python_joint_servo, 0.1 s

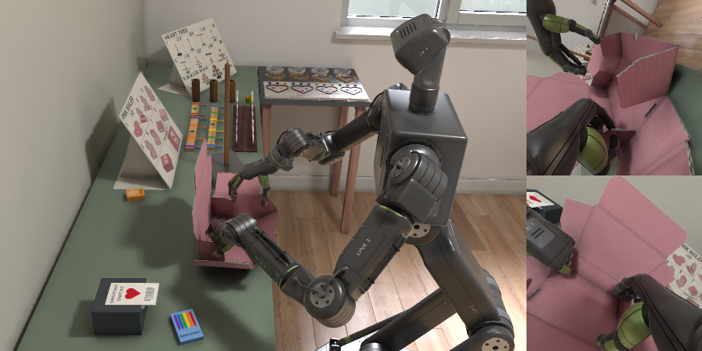R joints 37 28 -52 126 14 -96 59, 442 -75 894, 11 7 -99, 99 4 11, 72, tips 15 3 125, 21 90 125, 4 90 125, -12 91 122, -27 91 109. L joints 36 38 -51 100 63 -46 -54, 509 85 816, 49 -6 -87, -6 99 -11, 0, tips 16 -38 106, 19 -51 109, 6 -46 62, -10 -43 56, -22 -42 51. Torso joints 409. Base. Camera 263 1307 1755, 9 -87 -49, -99 -12 4
right.servo_j([0.644, 0.482, -0.903, 2.204, 0.241, -1.678, 1.025])
right.gripper.move(0.072)
right.move_thumb(0.015, 0.003, 0.125)
right.move_index(0.021, 0.090, 0.125)
right.move_middle(0.004, 0.090, 0.125)
right.move_ring(-0.012, 0.091, 0.122)
right.move_little(-0.027, 0.091, 0.109)
left.servo_j([0.635, 0.661, -0.891, 1.749, 1.091, -0.800, -0.934])
left.gripper.move(0.000)
left.move_thumb(0.016, -0.038, 0.106)
left.move_index(0.019, -0.051, 0.109)
left.move_middle(0.006, -0.046, 0.062)
left.move_ring(-0.010, -0.043, 0.056)
left.move_little(-0.022, -0.042, 0.051)
torso.move(0.409)
base.move(0.000, 0.000, 0.000)

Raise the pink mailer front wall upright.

right.servo_j([0.585, 0.466, -0.928, 2.268, 0.075, -1.758, 1.153])
right.gripper.move(0.071)
right.move_thumb(0.015, 0.004, 0.124)
right.move_little(-0.028, 0.092, 0.108)
left.servo_j([0.634, 0.657, -0.896, 1.736, 1.097, -0.801, -0.941])
left.move_thumb(0.023, -0.060, 0.093)
left.move_index(0.025, -0.029, 0.088)
left.move_middle(0.006, -0.045, 0.063)
left.move_little(-0.021, -0.041, 0.052)
